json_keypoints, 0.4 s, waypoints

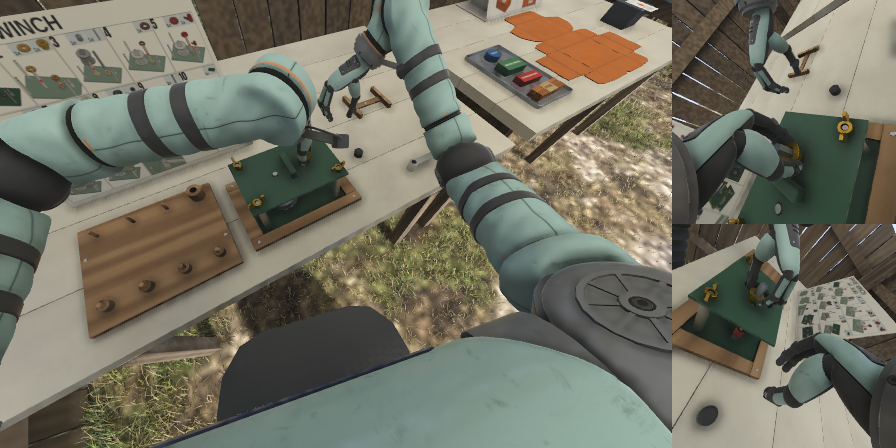R 589 -174 116, 0 0 -100, 8 100 0, 32, tips 13 17 104, 20 62 105, 6 62 105. L 486 -68 115, 0 0 -100, -97 26 0, 24, tips 12 -21 105, 20 -57 105, 5 -58 105. Base. Camera 152 -22 456, 43 -17 -89, -28 -96 5
{"right": {"points": [588.8, -173.4, 235.6, 586.5, -199.6, 115.6, 590.8, -147.9, 115.5], "thumb": [12.7, 17.2, 104.5], "index": [19.8, 61.6, 105.3], "middle": [5.6, 61.8, 105.4]}, "left": {"points": [486.1, -68.5, 235.0, 464.9, -62.2, 115.1, 507.3, -73.7, 115.0], "thumb": [12.4, -20.8, 104.7], "index": [20.0, -57.2, 105.0], "middle": [5.3, -57.5, 105.4]}, "base": [0.0, 0.0, 0.000]}

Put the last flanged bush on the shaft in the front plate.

{"right": {"points": [589.0, -173.5, 235.4, 586.6, -199.9, 115.5, 590.9, -148.2, 115.2], "thumb": [12.3, 16.8, 103.9], "index": [19.9, 60.8, 105.1], "middle": [5.8, 61.5, 105.1]}, "left": {"points": [486.4, -68.0, 229.8, 472.2, -63.6, 109.8, 500.5, -71.3, 109.8], "thumb": [13.4, -31.6, 102.6], "index": [19.3, -52.4, 103.9], "middle": [5.5, -51.7, 104.1]}}
